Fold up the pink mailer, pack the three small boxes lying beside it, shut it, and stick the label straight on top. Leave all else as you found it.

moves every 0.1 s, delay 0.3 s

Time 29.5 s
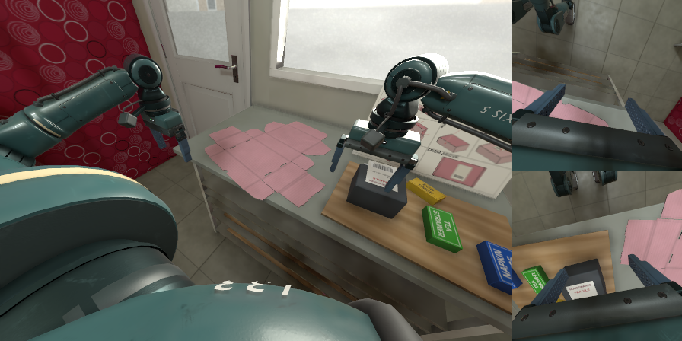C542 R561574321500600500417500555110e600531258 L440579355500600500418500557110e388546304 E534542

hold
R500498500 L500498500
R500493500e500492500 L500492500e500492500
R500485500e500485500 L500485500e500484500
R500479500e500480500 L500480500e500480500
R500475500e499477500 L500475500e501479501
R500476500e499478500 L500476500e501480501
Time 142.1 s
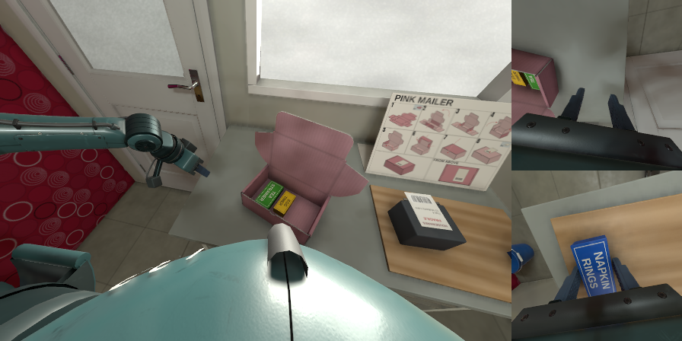C549 R683632271500600500402500520053e634544225 L456604339525591534418500558044e380532286 E507549

R500500500500500500497
hold
hold
R500500500500500500496
R500500500500500500509
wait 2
R500500500500500500509
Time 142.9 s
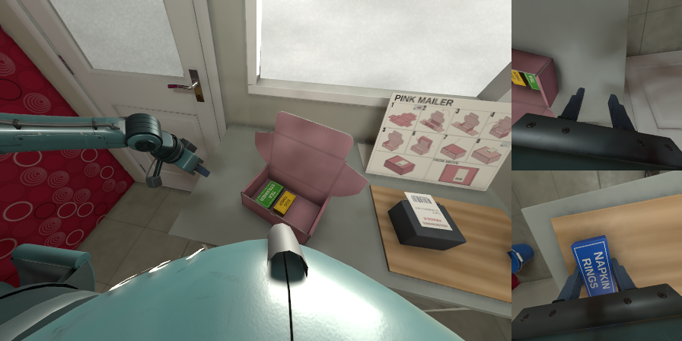C549 R683632271500600500402500520049e634544225 L456604339525591534418500558044e380532286 E507549

R500500500500500500509
R500500500500500500509
R500500500500500500509
R500500500500500500509
R500495500500500500509
R500487500500500500509
R500479501500501500509
R500474500500503500509
R500477500500505500509
R500488500500506500509
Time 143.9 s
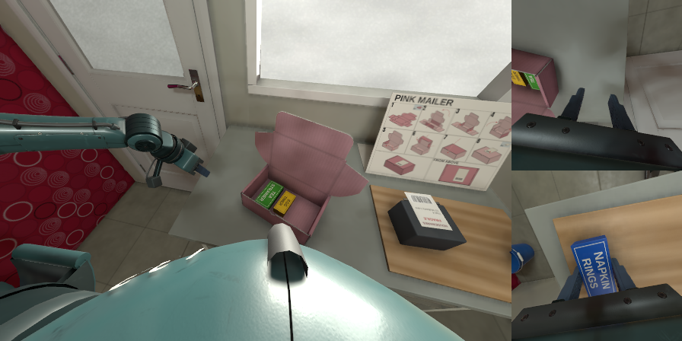C549 R683630271500600500402500520050e634543223 L456604339525591534418500558044e380532286 E507549

R499497500500504500509
R499500500500502500509
R500499500500500500509
R500499500500500500509
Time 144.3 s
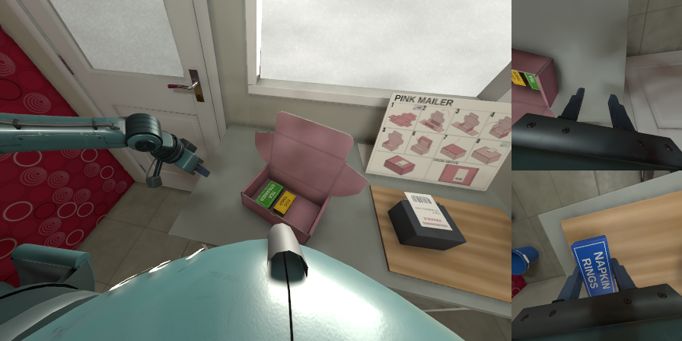C549 R683621271500600500403500526050e634541220 L456604339525591534418500558044e380532286 E507549

R500500500500500500509
R500500500500500500509 B499501498
R500500500500500500509 B498505494
R500499500500500500509 B497511489
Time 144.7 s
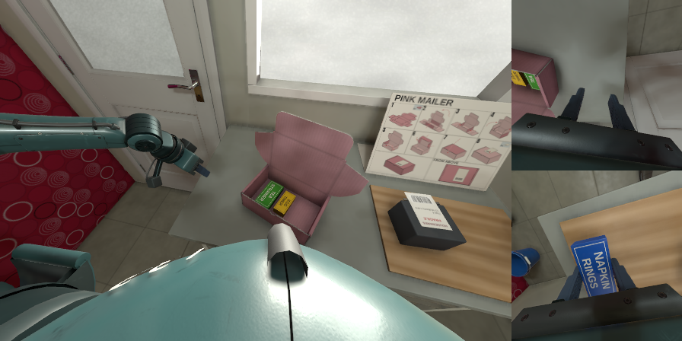C549 R683621271500600500404500527050e634541219 L456604339525591534419500558044e380532286 E507549

R500499500500500500509 B495517483
R499499500500500500509 B494522477
R499499500500500500509 B493526473
R500499500501500500509 B491530469
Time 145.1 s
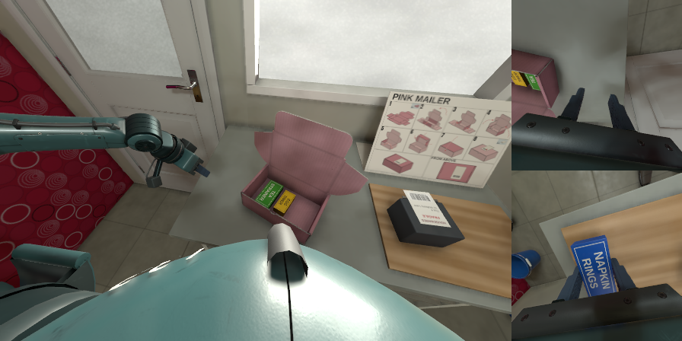C549 R683621271500600500404500527050e634541220 L456604339524591534418500558044e380532286 E507549

R500499500500500500509 B490533466
R499499499500500500509 B490534464
R499499501500500500509 B491535463
R500500501500500500509 B491535463
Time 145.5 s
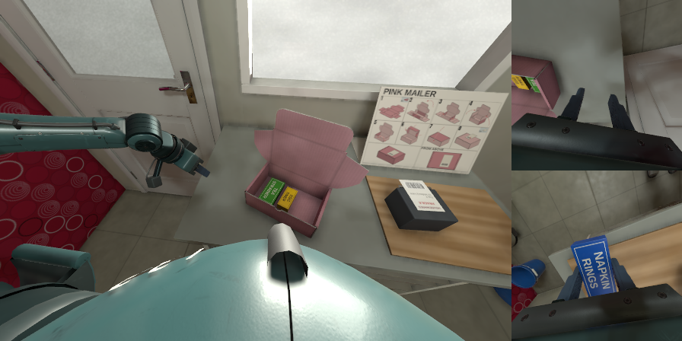C549 R683621271500600500404500527050e634541220 L456604339524591534418500558044e380532286 E507549

R500499500500500500509 B491534464
R500499499500500500509 B491533466
R500500500500500500509 B491530468
R500500501500500500509 B492526472
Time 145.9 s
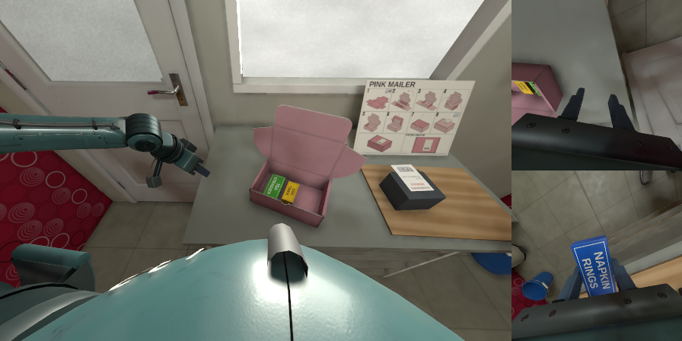C549 R683621271500600500404500528050e634541220 L456604339525591534418500558044e380532286 E507549

R500500500500500500509 B494522477
R501500500500500500509 B495517482
R500500500499500500509 B496512487
R500500500500500500509 B498506494
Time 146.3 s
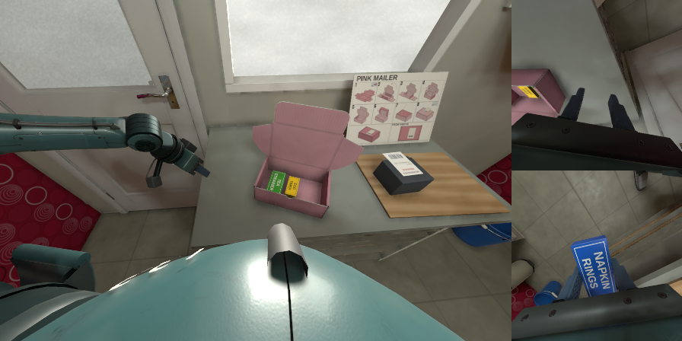C549 R683621271500600500404500528050e634541220 L456604339525591534419500558044e380532286 E507549

R501500501500500500509
R501500500500500500509
R500500500500500500509
R500499500500500500509
